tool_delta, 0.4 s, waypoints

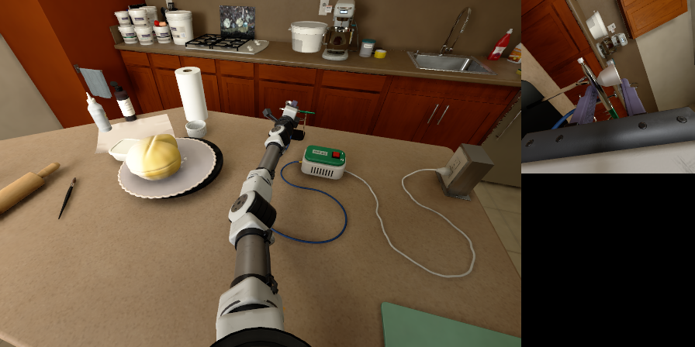R 137 432 894, 31 -4 95, 20 -97 -10, 38. Base. Head 0 42. Camera 1478, 0 67 74, 100 0 0

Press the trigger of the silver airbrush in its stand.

R489485500505498501510 B500500500
